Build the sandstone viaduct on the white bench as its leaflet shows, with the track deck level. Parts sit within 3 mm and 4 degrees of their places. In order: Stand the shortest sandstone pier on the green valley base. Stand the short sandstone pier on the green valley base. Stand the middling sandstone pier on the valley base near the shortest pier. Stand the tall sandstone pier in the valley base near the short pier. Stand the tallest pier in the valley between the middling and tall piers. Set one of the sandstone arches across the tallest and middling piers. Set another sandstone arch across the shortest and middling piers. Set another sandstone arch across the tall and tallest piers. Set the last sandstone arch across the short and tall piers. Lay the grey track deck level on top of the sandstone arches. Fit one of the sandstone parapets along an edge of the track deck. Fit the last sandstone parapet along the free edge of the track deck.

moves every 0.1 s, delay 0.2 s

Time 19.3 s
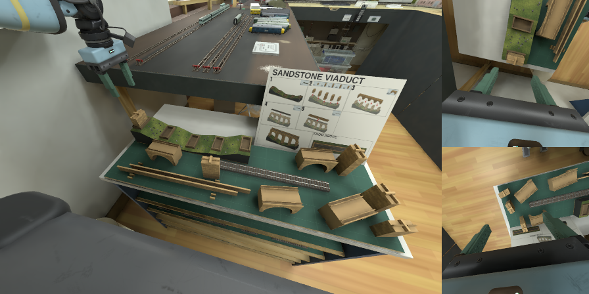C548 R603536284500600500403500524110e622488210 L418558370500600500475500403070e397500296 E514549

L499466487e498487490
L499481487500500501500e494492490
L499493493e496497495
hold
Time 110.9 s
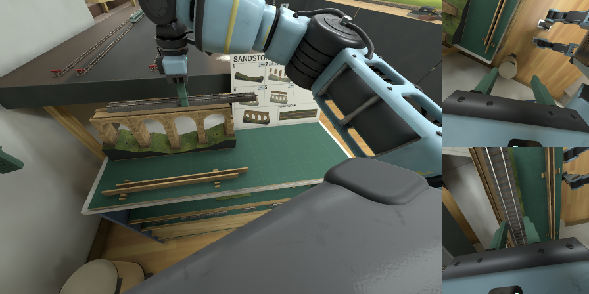C549 R470562348500600501515501401033e546523326 L436539268500600500543500410070e381497216 E474550

R471510504
R486507503
hold
hold
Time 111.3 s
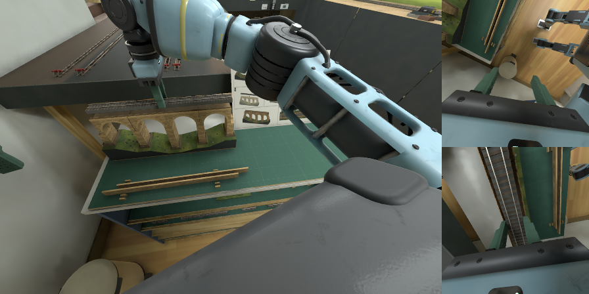C549 R455564349500600501515501401033e525524319 L436539268500600500543500410070e381497216 E474550

hold
R500503500500500499500
R501506500500500498500
R501507500
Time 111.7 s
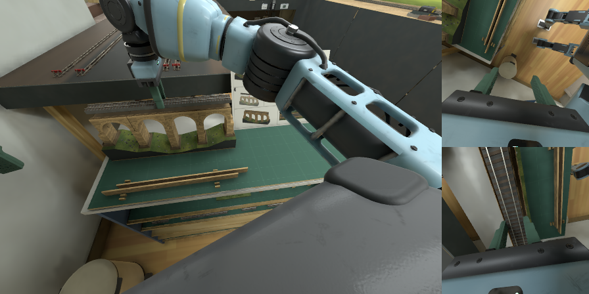C549 R454565350500600502515502401033e524525319 L436539268500600500543500410070e381497216 E474550

R500506500
R500505500
R500503500
R500502500
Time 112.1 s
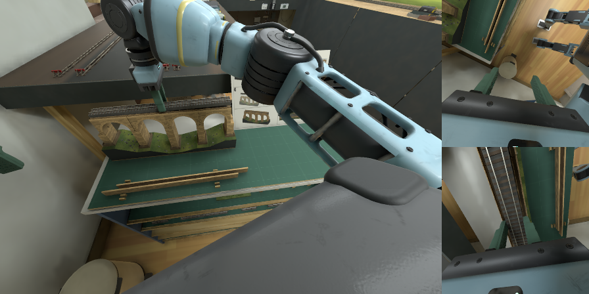C549 R454568350502600502515501401033e524526319 L436539268500600500543500410070e381497216 E474550

R500502500500500501500e504497501
R500502500
R501501501
R500502500
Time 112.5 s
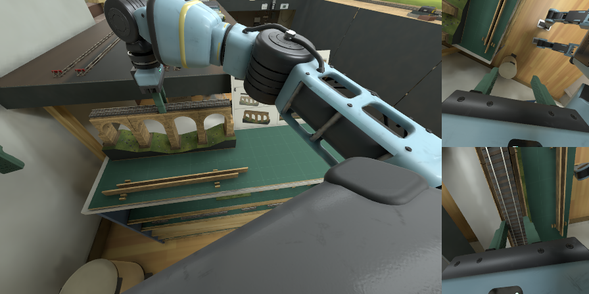C549 R454569350501600502515502401033e524527319 L436540268500600500543500410070e381498216 E474550

R500501500500500500500
hold
hold
R500501500500500500513
hold
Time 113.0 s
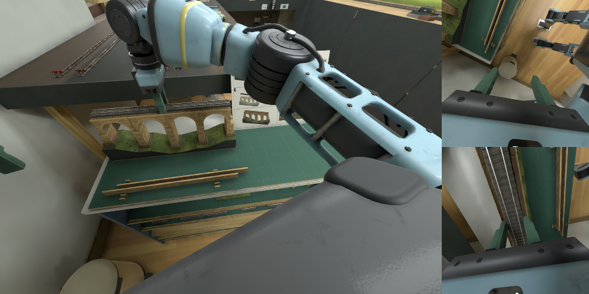C549 R454570350500600501515501401033e525527320 L436540268500600500543500410070e381498216 E474550

hold
hold
R500497500 L495500503
R500491500 L485500509
R501485492 L475500517
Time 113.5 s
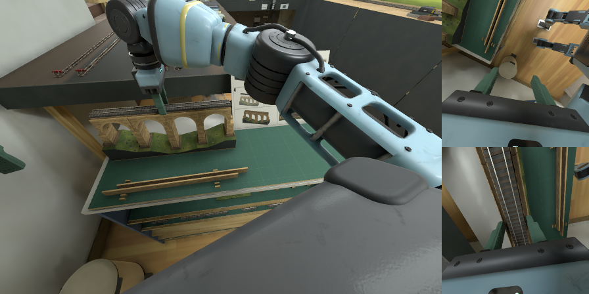C549 R454570350500600501515501401046e525527319 L436540268500600500543500410070e381498216 E474550

R506482477 L467500523500499500500e494512502
R510486464 L463500527e494513504
R514494454 L462500528e496510505
R515500448500499500468 L462499528e498507505
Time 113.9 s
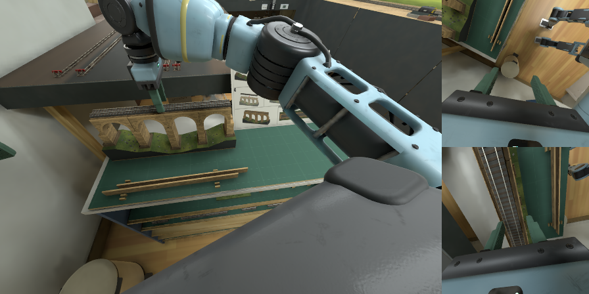C549 R455564346500600502515501401046e528524320 L426540274500600500544500410070e379501216 E474550

R515504447 L462500527e500506507
R514505447 L466500524e501505508
R514506447 L473499519e501504508
R515509447 L483499513
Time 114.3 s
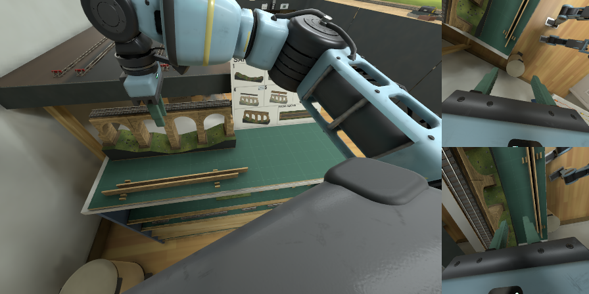C549 R461563325500600503516503401025e538523324 L410540286500600499544499410070e378504219 E474550

R514515449e502502501 L493500506501500500500
R512525455498500499500e498507501
R510536463
R507546474499499500500
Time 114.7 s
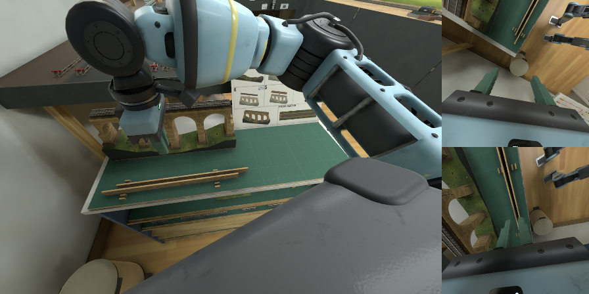C549 R467566305500600503516503401014e541523325 L402540292500600499544499410070e379505221 E474550

R504551486
R501552495500500500500
R500550502502500500500e499524501
R499537508506500501500e499513500
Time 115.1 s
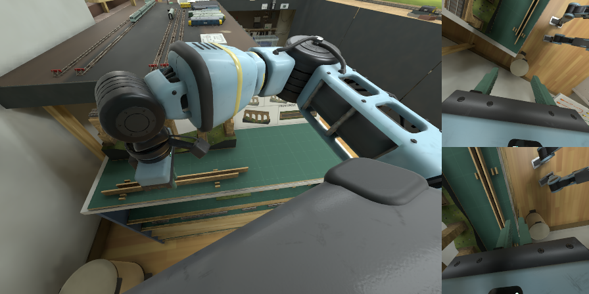C549 R471585291500600502516502401014e540532326 L402539291500600500544500410070e379505221 E474550

R498519513512500502500
R497508516517500503500
R497503518519500503500
R498503518518500503500
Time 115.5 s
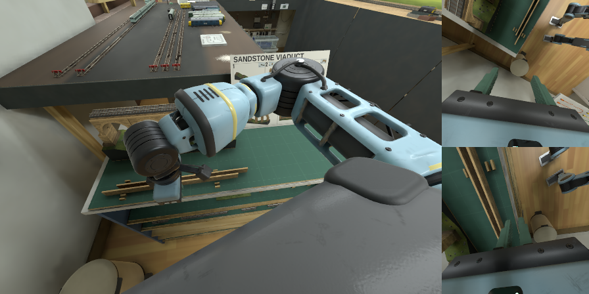C549 R470602294499599511516511402014e538539326 L402540292500600500544500410070e379505221 E474550

R498503518516500503500
R498502514512500502500
R499501507506500501500
hold
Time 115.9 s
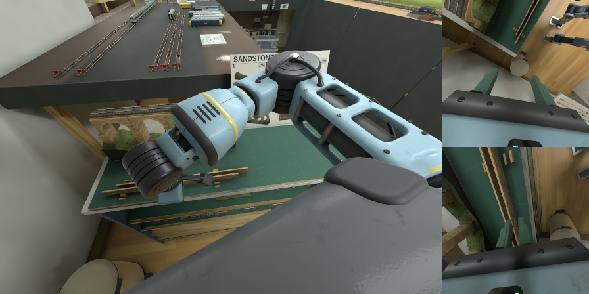C549 R469603301495594534515534407014e535536325 L402540292500600500544500410070e379505221 E474550

R500500500
hold
R500503502
R500509505
R499513506
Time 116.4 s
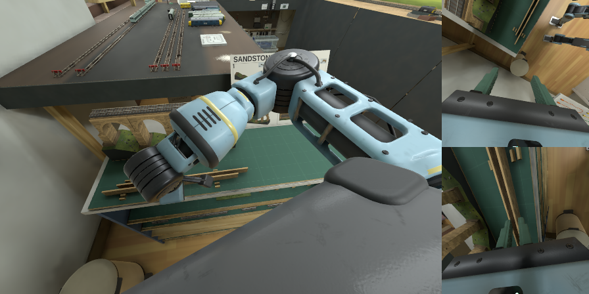C549 R469603304493591541515542410014e534536325 L402540292500600500544500410070e379505221 E474550

R499512506
R500509504
R500505503
R499503501e499498500
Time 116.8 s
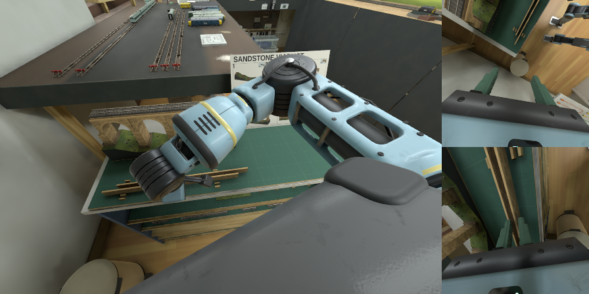C549 R468607306493591541515542410014e535538325 L402540292500600500544500410070e379505221 E474550

hold
R500501500
hold
R500501500500500500486
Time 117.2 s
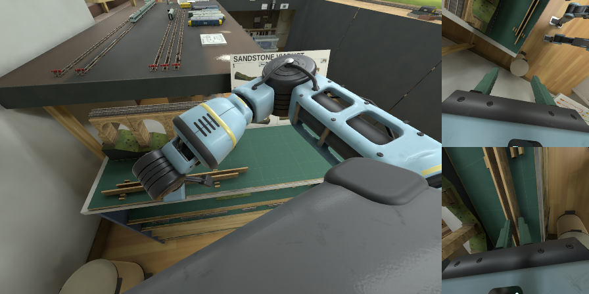C549 R468609307493591541515542410014e535538325 L402539292500600500544500410070e379505221 E474550

hold
hold
hold
R500500500
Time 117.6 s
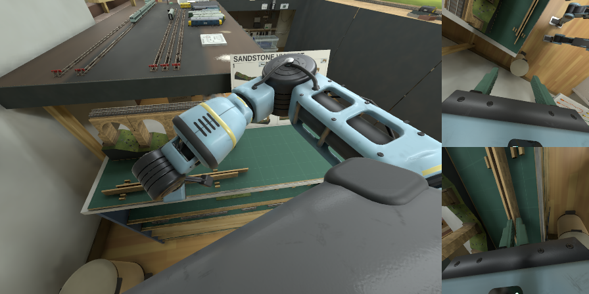C549 R468608307493591541515542410006e535538325 L402539292500600500544500410070e379505221 E474550

R500497499
R501489495499500500500
R502480490498500500500
R502481486494500499500
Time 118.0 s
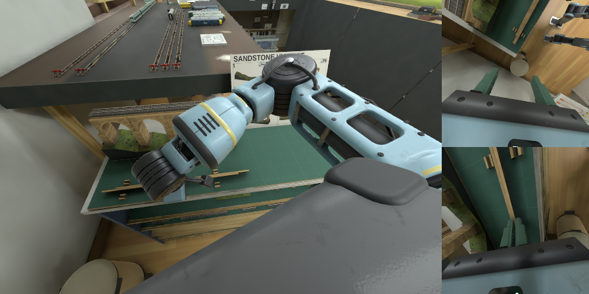C549 R469608306493591541515542410004e535537325 L402539291500600500544500410070e379505221 E474550

R502488484488500498500
R502495483483500497500
R503498483481500497500
R503497482482500497500
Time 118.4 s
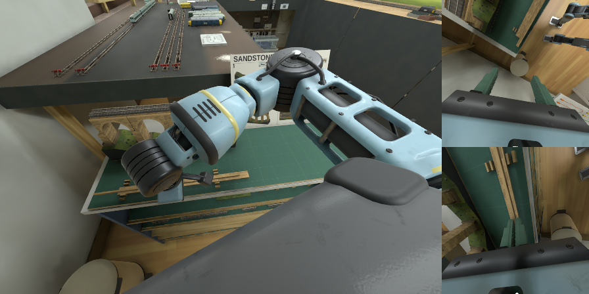C549 R469601301495594532516533407004e536535325 L402539292500600500544500410070e379505221 E474550

R502493482484500497500
R501480488488500498500e504495501
R500462499e504481500
R499451511e507473500
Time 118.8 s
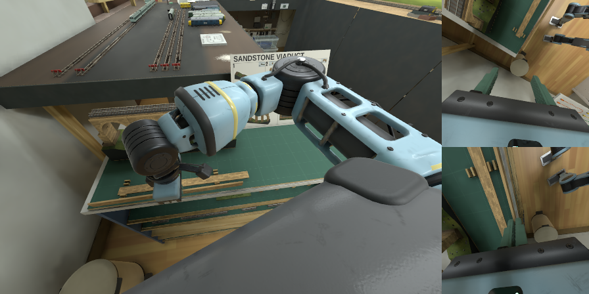C549 R470599293500600507517506402004e539539326 L402539292500600500544500410070e379505221 E474550

R497451522e506475499
R495458532e506481499
R494465540e506484499
R493471545500501500500e505487499
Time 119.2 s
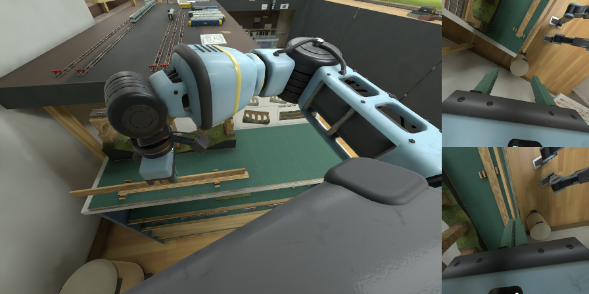C549 R470581297500600502516502401004e541530326 L402540292500600500544500410070e379505221 E474550

R492476549e501491499
R492478550e497493498
R492479550e494492496
R492479551e488492495
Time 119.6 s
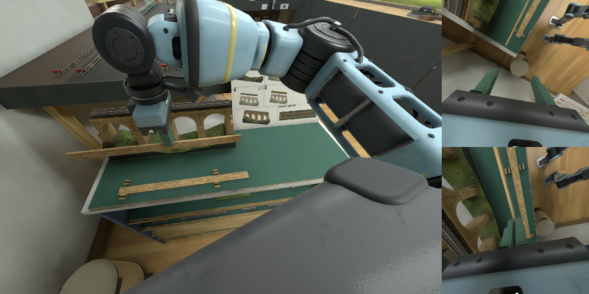C549 R467569313501600501516501401004e543524326 L402540292500600500544500410070e379505221 E474550

R492480551e483492493
R491483550501501501500e480491491
R492492548e475497490
R493497543e473498489
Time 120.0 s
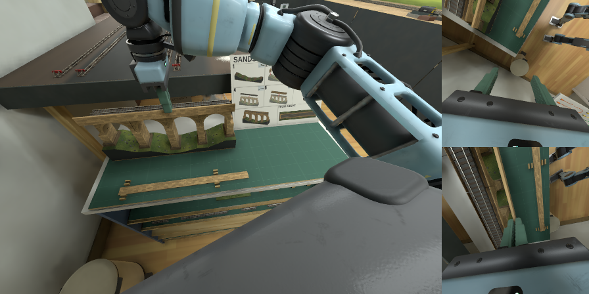C549 R463559337501600501516500401004e538521324 L402540292500600500544500410070e379505221 E474550

R495511531
R497519518
R498515507
hold
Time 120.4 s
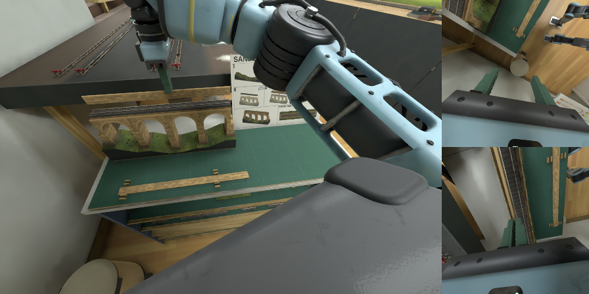C549 R461558355500600500515500401004e528521320 L402540292500600500544500410070e379505221 E474550

hold
R500500500
hold
R500502499500500499500
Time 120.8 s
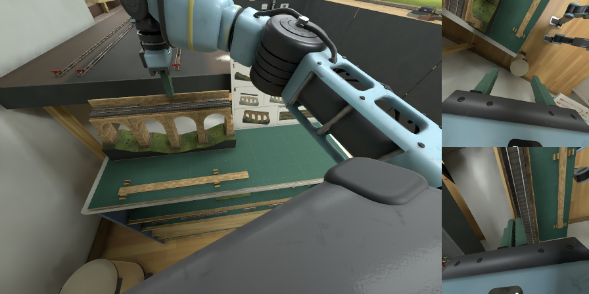C549 R460561356500600501515501401004e527522320 L402540292500600500544500410070e379505221 E474550

R499504498
R499505498499500499500
R500505500
R500505501
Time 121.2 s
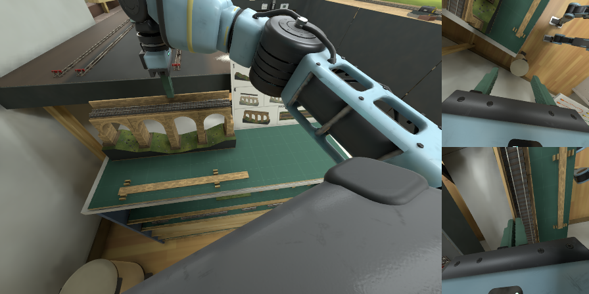C549 R460562356501600501515501401004e527523320 L402540292500600500544500410070e379505221 E474550

R500504502
R500502501
R500502500500500501500
R501503500
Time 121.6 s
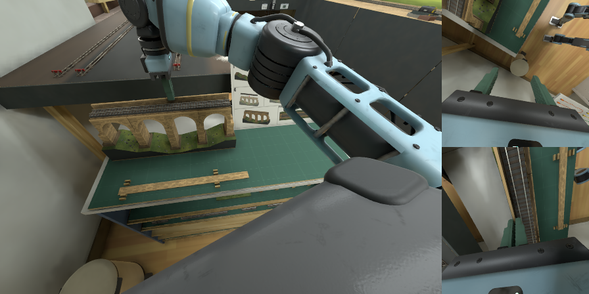C549 R460564356502600500515500401004e526524320 L402540292500600500544500410070e379505221 E474550

R501502500500500501500
hold
hold
R500501499500500500513
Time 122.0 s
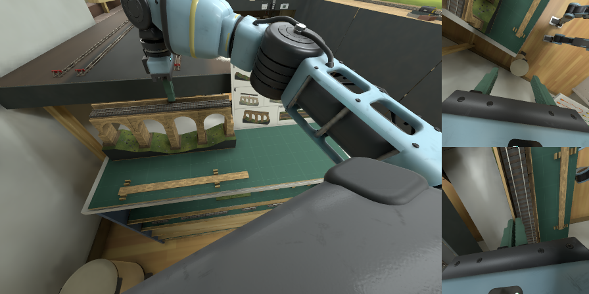C549 R460565356500600500515500401004e528525321 L402540292500600500544500410070e379505221 E474550

hold
hold
hold
hold
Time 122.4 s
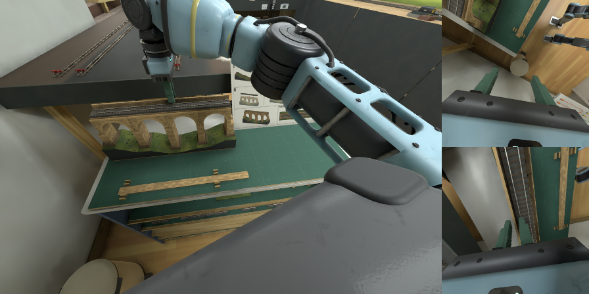C549 R461565356500600500515500401017e528525321 L402540292500600500544500410070e379505221 E474550

R500495500
R500488499
R499485485
R499487468500500500527
R499493455e519493506
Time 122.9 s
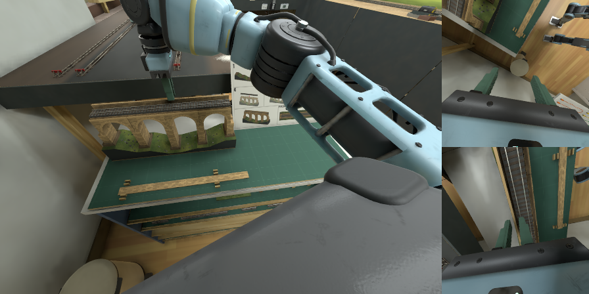C549 R461562355500600500515500401017e528524320 L402540292500600500544500410070e379505221 E474550

R499498448
R499502445
R499505444
R498511446e503501501
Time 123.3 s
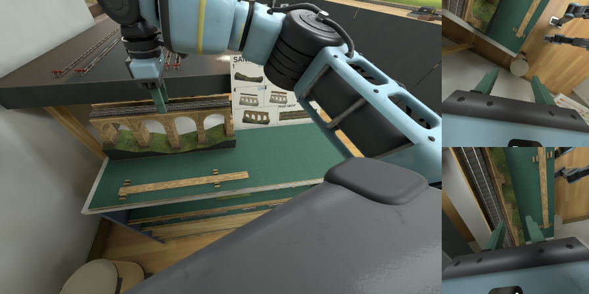C549 R460560336500600501515501401044e534521323 L402540292500600500544500410070e379505221 E474550

R498519449
R499530456
R499541467
R500550480
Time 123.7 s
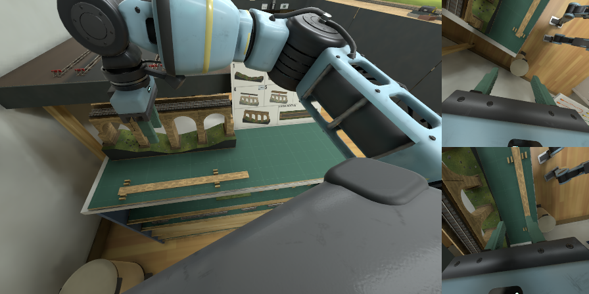C549 R459566313500600501515501401044e536522323 L402539292500600500544500410070e379505221 E474550

R500554491500499500500e498526503
R500555498e498527502
R500554499e498527501
R500548499
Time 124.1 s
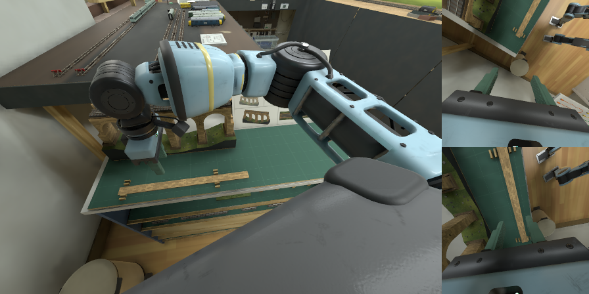C549 R459587306500600501516501401044e535532325 L402539292500600500544500410070e379505221 E474550

R500538500
R500523501
R500509500
hold
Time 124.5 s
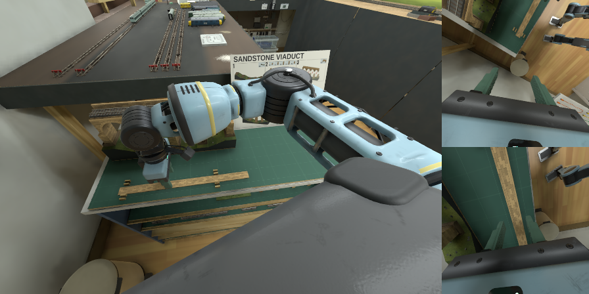C549 R459605306500600501516501401044e534543325 L402540292500600500544500410070e379505221 E474550

hold
R500504500
R499508499
R499513499
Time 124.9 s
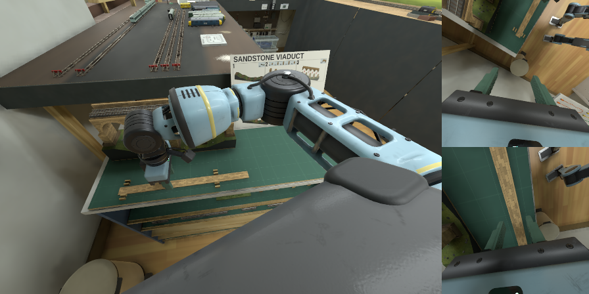C549 R459607306500600501516501401044e534544325 L402540292500600500544500410070e379505221 E474550

R500516499
R500513500
R500508500
hold
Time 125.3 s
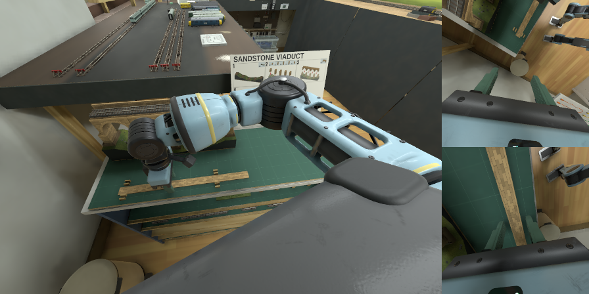C549 R459613305500600501516501401044e534547324 L402540292500600500544500410070e379505221 E474550

R500501500
R500501500500500500474
hold
hold
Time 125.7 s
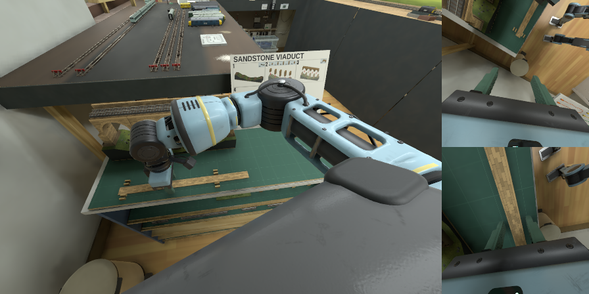C549 R459614306500600501516501401044e534549324 L402540292500600500544500410070e379505221 E474550

hold
R500500501
R500496501
R500490501500500500492
R500481500e500487501
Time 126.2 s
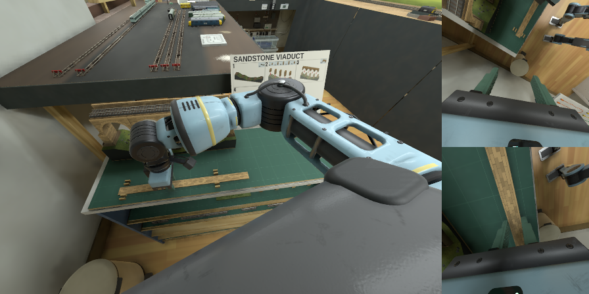C549 R459614305500600501516501401025e534549324 L402540292500600500544500410070e379505221 E474550

R500476500
R500481500
R500490500
R499495500
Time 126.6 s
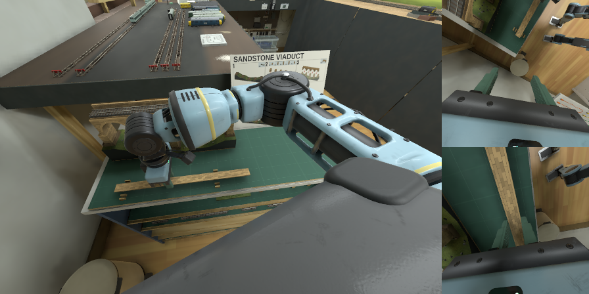C549 R459607306500600501516501401025e534544325 L402540292500600500544500410070e379505221 E474550

hold
hold
hold
R500494500
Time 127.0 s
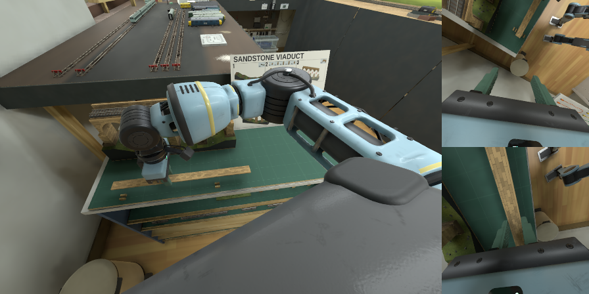C549 R459604306500600501516501401025e534543325 L402540292500600500544500410070e379505221 E474550

R500486500
R501474500
R501465500
R500457500e500475499
R500455500e500473498
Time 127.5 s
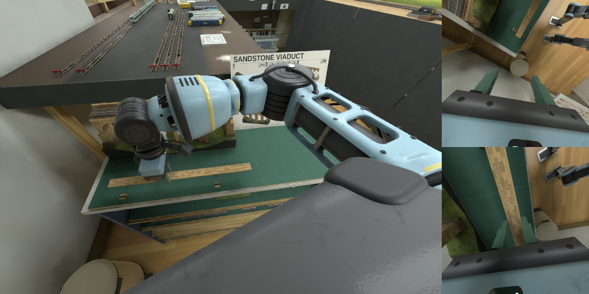C549 R459599305500600501516501401025e534540325 L402540292500600500544500410070e379505221 E474550

R500454500e500474497
R499455500
R499458499496504501500
R499461497491508502500
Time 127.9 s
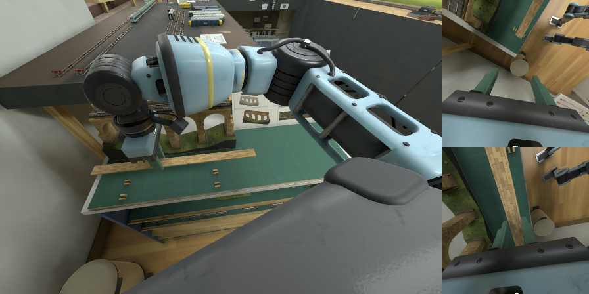C549 R459580306500600501516501401025e535529324 L402540292500600500544500410070e379505221 E474550

R500467498488510503500
R499473498487511503500
R498476499486513503500
R496477501486513503500
